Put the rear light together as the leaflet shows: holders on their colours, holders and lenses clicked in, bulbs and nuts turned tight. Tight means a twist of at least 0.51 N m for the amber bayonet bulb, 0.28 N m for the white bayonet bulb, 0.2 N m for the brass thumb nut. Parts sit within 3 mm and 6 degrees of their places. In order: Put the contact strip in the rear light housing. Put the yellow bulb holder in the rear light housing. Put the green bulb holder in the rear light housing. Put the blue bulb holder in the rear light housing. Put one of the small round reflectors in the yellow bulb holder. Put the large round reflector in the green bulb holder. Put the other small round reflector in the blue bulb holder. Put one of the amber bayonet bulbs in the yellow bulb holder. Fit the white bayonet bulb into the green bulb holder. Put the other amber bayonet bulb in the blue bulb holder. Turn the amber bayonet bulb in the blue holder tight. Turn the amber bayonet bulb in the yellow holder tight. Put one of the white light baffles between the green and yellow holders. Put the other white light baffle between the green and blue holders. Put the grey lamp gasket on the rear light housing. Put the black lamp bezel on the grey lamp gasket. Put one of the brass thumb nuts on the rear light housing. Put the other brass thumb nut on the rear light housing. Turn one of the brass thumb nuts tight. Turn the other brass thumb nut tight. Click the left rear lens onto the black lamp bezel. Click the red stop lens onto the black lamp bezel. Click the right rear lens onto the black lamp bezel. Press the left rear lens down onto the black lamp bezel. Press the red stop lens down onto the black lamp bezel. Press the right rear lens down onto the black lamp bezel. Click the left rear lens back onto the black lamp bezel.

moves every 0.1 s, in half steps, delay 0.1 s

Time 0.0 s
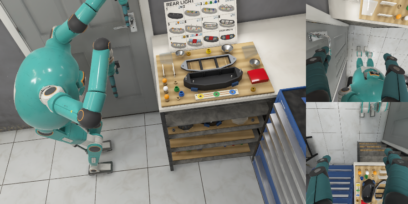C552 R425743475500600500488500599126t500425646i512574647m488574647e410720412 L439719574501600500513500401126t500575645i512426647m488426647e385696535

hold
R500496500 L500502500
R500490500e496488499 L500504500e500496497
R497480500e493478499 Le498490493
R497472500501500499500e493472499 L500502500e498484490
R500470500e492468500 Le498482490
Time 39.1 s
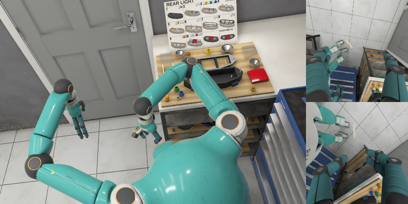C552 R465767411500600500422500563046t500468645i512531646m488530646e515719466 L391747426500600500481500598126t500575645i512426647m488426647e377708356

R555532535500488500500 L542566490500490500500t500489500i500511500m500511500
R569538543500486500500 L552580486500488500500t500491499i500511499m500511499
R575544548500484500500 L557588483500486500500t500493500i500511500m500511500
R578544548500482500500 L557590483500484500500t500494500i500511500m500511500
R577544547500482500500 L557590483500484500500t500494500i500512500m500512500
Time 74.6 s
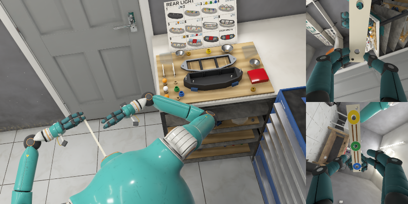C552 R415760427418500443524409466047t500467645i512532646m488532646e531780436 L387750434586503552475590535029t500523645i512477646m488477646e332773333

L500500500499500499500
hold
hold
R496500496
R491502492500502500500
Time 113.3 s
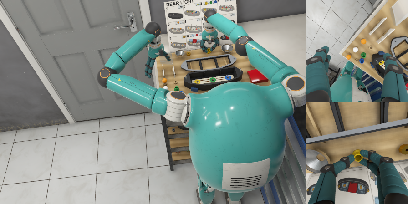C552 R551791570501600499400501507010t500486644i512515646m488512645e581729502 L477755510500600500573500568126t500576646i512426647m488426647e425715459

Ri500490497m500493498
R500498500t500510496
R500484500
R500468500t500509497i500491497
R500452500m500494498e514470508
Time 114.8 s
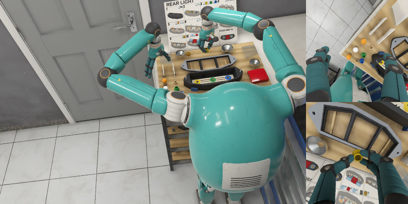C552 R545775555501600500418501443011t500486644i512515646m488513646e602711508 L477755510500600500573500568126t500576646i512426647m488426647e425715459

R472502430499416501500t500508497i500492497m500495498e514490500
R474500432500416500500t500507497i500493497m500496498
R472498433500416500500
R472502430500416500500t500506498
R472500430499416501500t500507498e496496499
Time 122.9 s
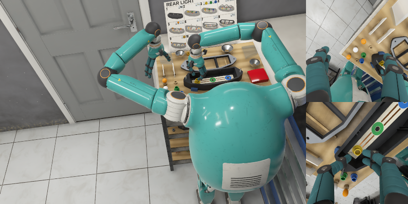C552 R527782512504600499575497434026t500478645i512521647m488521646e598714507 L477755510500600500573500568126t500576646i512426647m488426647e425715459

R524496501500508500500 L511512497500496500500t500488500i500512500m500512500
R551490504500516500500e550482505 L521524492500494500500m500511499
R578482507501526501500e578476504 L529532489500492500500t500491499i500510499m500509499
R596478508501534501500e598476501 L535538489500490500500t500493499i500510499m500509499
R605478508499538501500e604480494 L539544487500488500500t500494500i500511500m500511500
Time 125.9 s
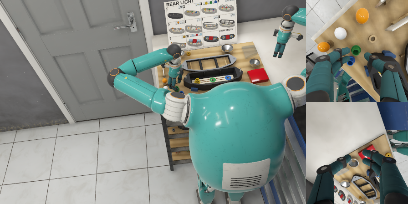C552 R631761520500600500458500409027t500477645i512521647m488521646e682701466 L498785503500600500555500583034t500526646i512476646m488475647e431730470

L500514500
L500508500
hold
hold
Lt500495500i500504500m500504500
Lt500489500i500511500m500511500
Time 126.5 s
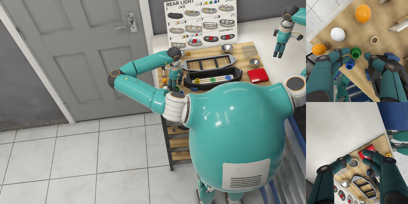C552 R631761520500600500458500409027t500477645i512521647m488521646e682701466 L498788503500600500555500583034t500526646i512476646m488475647e431732470

Lt500491497i500506498m500506498
Lt500497500i500502500m500502500
Lt500498500i500501500m500501500
Lt500487495i500511497m500511497
Lt500498500i500502500m500502500
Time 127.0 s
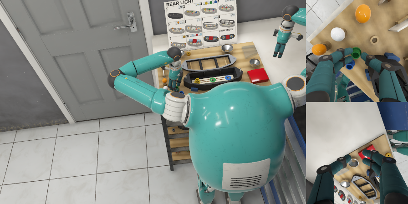C552 R631761520500600500458500409027t500477645i512521647m488521646e682701466 L498788503500600500555500583019t500518645i512482646m488482646e431732470

Lt500499500i500501500m500501500
Lt500489496i500508497m500508497
Lt500479490i500515494m500516494
Lt500479489i500516493m500517493
Lt500481491i500516494
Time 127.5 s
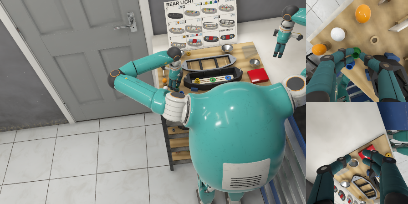C552 R631761520500600500458500409027t500477645i512521647m488521646e682701466 L498788503500600500555500583010t500513644i512485646m488485646e431732470

Lt500483492i500515494m500514494
Lt500484493i500514495m500513495
Lt500485493i500513495m500512495
L499500499t500486494m500512496
L499488499t500487494i500512495m500511496
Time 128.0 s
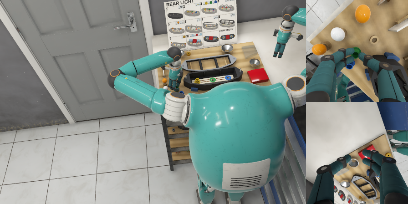C552 R631761520500600500458500409027t500477645i512521647m488521646e682701466 L498788503500600500555500583009t500512644i512486646m488486645e431732470

L500472500i500511496
L500454500t500489496i500509497m500508497
L501444501t500511505i500493504m500493503
L510436504
L523434508499502499500m500494503
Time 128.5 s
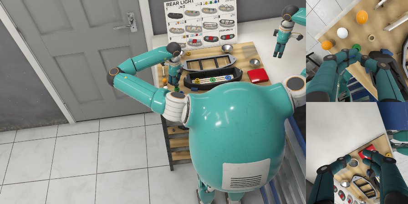C552 R631761520500600500458500409027t500477645i512521647m488521646e682701466 L498779503500600500555500583000t500504641i512493644m488493644e431727470

L551452512499508499500
L580474517500512500500
L597490522500514500500
L601498523500516500500e587498573
L601500523500516500500e587478562
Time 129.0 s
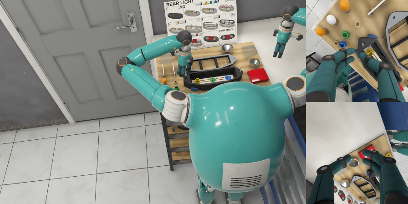C552 R631761520500600500458500409027t500477645i512521647m488521646e682701466 L514768506500600500561500579010t500514645i512487647m488487647e444725484

L600500522500514500500e590478554
R500498500 L600502522501514499500
L593514521501514499500
L574532517501512499500
L550550511501508499500
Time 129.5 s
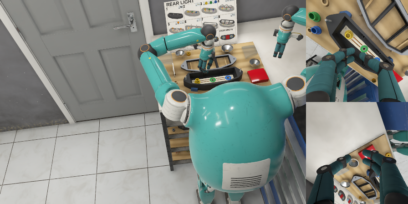C552 R631761520500600500458500409027t500477645i512521647m488521646e682701466 L542769513500600500572500569010t500514645i512487647m488487647e469723499

L523556505
L507550501
L501530499
hold
hold
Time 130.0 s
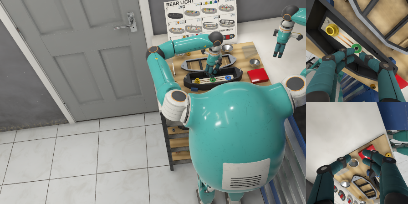C552 R631761520500600500458500409027t500477645i512521647m488521646e682701466 L549782514500600500575500567010t500514645i512487647m488487647e475730501

hold
hold
L500510500499500501500
L500518497496500502500
L500520497
L501518499
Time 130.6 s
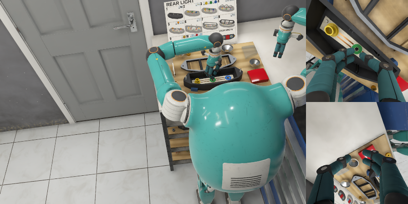C552 R631761520500600500458500409027t500477645i512521647m488521646e682701466 L548784514500600499574501567010t500514645i512487647m488487647e475731501

L501516499
L500510500
hold
L499500501
L499500499
hold
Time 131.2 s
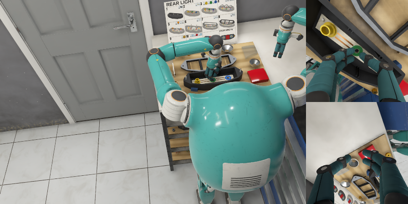C552 R631761520500600500458500409027t500477645i512521647m488521646e682701466 L549787514500600498574501567010t500514645i512487647m488487647e476733501

L501500499
hold
L501502501
L499504501
L500508500
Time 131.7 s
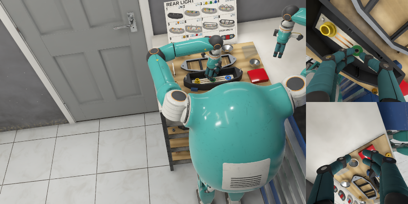C552 R631761520500600500458500409027t500477645i512521647m488521646e682701466 L549787514500600498574501567010t500514645i512487647m488487647e476733501

L500510500
L500508500
hold
hold
hold
L500504500
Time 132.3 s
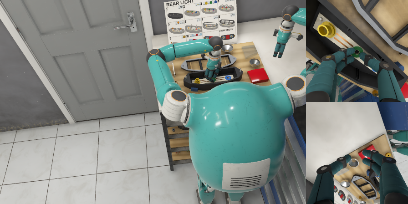C552 R631761520500600500458500409027t500477645i512521647m488521646e682701466 L549789514500600498574501567010t500514645i512487647m488487647e475734501

L500508500
L500510500
L500510500
L500512500t500501501
L499516499
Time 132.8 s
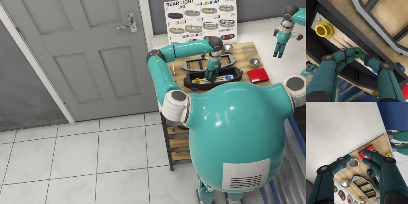C552 R631761520500600500458500409027t500477645i512521647m488521646e682701466 L549790514500600499574501567010t500513645i512486646m488487647e475734501

L499516499
Lt500502501
hold
Lt500503502
hold
L499520499i500501501
L499524499t500504502
L499526499
Lt500505503
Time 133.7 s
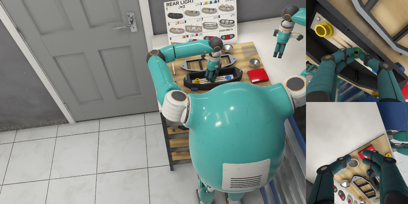C552 R631761519500600500458500409027t500477645i512521647m488521646e682701466 L549790514500600500574500567010t500513645i512486646m488487646e475734501

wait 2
L499522499t500511503i500497501m500495501
L499518499t500517502i500492501m500490500
L499514499t500518502i500490501m500489500
L499508499t500520503i500488502m500489501
L500504500t500517503i500489502m500492501
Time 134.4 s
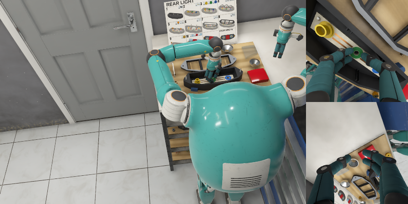C552 R631761520500600500458500409027t500477645i512521647m488521646e682701466 L549790514500600499575501567022t500520644i512482646m488479646e476735501

L500500500i500492501m500499500
Lt500505501i500499500
Lt500489497i500509497m500508498
Lt500477493i500518495m500514496
Lt500468487i500524491m500521492
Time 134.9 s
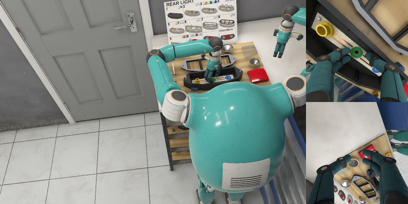C552 R631761520500600500458500409027t500477645i512521647m488521646e682701466 L549790514500600499574501567029t500525645i512479646m488479646e475734501

Lt500477490i500516494m500516494
Lt500513506i500489504m500491504
L500500500t500522509i500482506m500483506
L500498500
L501496501
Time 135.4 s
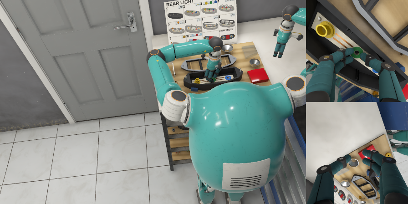C552 R631761520500600500458500409027t500477645i512521647m488521646e682701466 L549790514500600498574501567021t500519645i512482646m488481646e476734501

hold
L500500500
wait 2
L500486500
L500470500
L499462501
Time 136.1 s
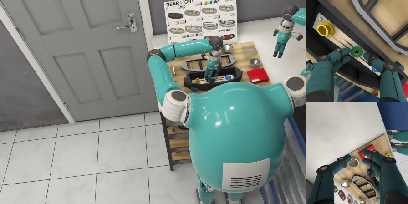C552 R631761520500600500458500409027t500477645i512521647m488521646e682701466 L549788514500600498574501567030t500524645i512477646m488477646e476733501

L500466500
L500478500
hold
hold
hold
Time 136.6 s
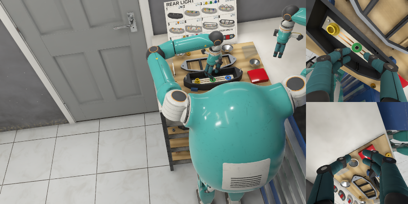C552 R631761520500600500458500409027t500477645i512521647m488521646e682701466 L549781514500600498574501567030t500524645i512477646m488477646e476729501

hold
L499506504503500500500
L496512507504500498500t500496499i500503499m500503499
L496518504t500498500i500501500m500502500
L499518501501500499500t500495499i500503500m500503500
L500518500t500500501i500500501m500500501
L500518500
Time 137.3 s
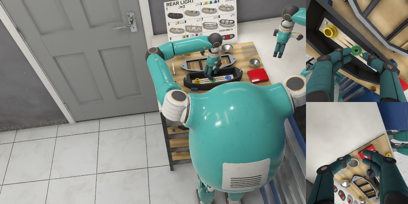C552 R631761520500600500458500409027t500477645i512521647m488521646e682701466 L548784515501600500574499567026t500522645i512479646m488479646e475731501

L500518500i500499500
L500516500t500501500
L500510500
hold
hold
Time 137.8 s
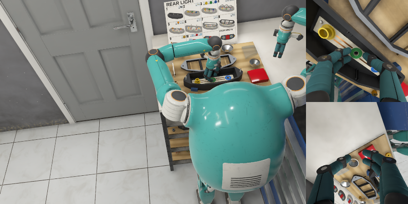C552 R631761520500600500458500409027t500477645i512521647m488521646e682701466 L548788515501600501574499567027t500522646i512479647m488478647e474733500

Lt500495500i500504500m500505500
Li500505500m500506500
Lt500495500m500506500
Lt500495500i500505500m500505500
Lt500497499i500502500m500503499
Lt500490496i500507498m500508497
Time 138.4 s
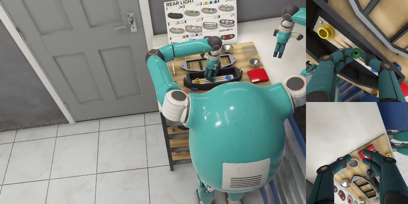C552 R631761520500600500458500409027t500477645i512521647m488521646e682701466 L548788515501600501574499567016t500517646i512483647m488484647e474733500

Lt500497499i500502499m500503499
Lt500494498i500505498m500505498
Lt500504502i500499501m500497501
hold
hold
L501506499
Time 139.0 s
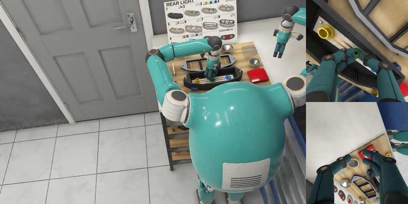C552 R631761520500600500458500409027t500477645i512521647m488521646e682701466 L548788515501600501574499567008t500513645i512487646m488488646e474733500

L503510497
L503510497
L504510498
L504510498
L503512497
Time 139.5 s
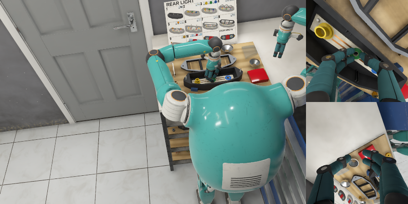C552 R631761520500600500458500409027t500477645i512521647m488521646e682701466 L549790515501600501574499567010t500514645i512487646m488487646e475734501

hold
Lt500502501m500500501
Li500500501
hold
Lt500503502
L503516497i500499501
L503520497
L503524497i500499501
L500526497t500504502m500499501
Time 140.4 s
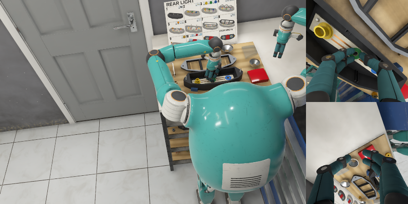C552 R631761519500600500458500409027t500477645i512521647m488521646e682701466 L549790515501600501574499567009t500513645i512487646m488487646e475734501

L500528497
hold
Lt500505502
hold
Lt500510502i500495502m500495501
L501524499t500516501i500489501m500489501
L501518499t500517502i500487502m500487502
L501512499t500518502i500486502m500486502
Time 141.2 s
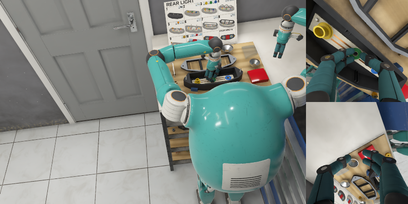C552 R631761519500600500458500409027t500477645i512521647m488521646e682701466 L549790515501600501574498567015t500517644i512485645m488485645e475735501

L497508497t500514502i500487502m500487502
L497504497i500489502
L499500501t500499500i500500501m500501500
Lt500487497i500510498m500511498
Lt500475492i500520494m500522494
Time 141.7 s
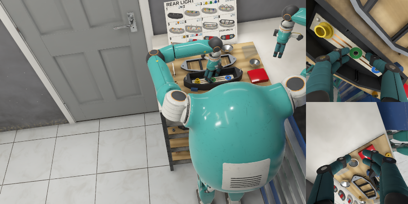C552 R631761520500600500458500409027t500477645i512521647m488521646e682701466 L549790515501600501575499567035t500528645i512475647m488475647e475734501

Lt500469486i500525490m500525490
Lt500506503i500494502m500494502
hold
hold
hold
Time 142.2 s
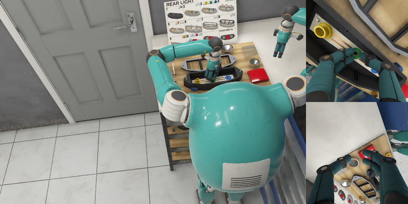C552 R631761520500600500458500409027t500477645i512521647m488521646e682701466 L549790515501600501574499567019t500518644i512482646m488482646e475734501

hold
L499502499
Lt500501500
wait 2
L500486500
L500468500
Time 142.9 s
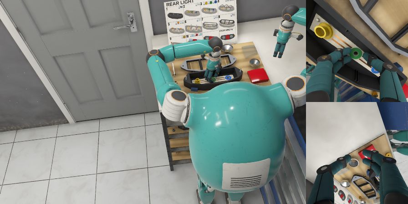C552 R631761520500600500458500409027t500477645i512521647m488521646e682701466 L549790515501600501575499567027t500523646i512479647m488479647e475734501

L501458501
L500462500
L500478500
hold
hold
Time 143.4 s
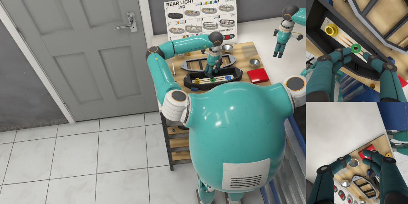C552 R631761520500600500458500409027t500477645i512521647m488521646e682701466 L549781515501600501575499567027t500523646i512479647m488479647e475730501

L497508503501502501500
L496514504
L496518502
L500518500
L500518500
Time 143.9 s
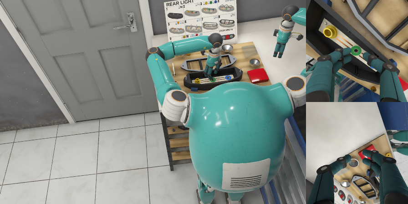C552 R631761520500600500458500409027t500477645i512521647m488521646e682701466 L548784515500600501575499566027t500523646i512479647m488479647e475731501

L500518500
hold
hold
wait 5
Lt500495500i500505500m500505500
hold
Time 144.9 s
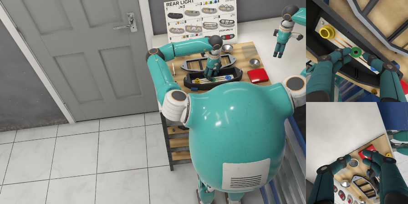C552 R631761520500600500458500409027t500477645i512521647m488521646e682701466 L548787515500600501575499566027t500523646i512479647m488479647e475732501

Lt500495500i500505500m500506500
Li500502500m500502500
Lt500492497i500506498m500506498
Lt500497500i500503500m500503500
Lt500494498i500505498m500506498
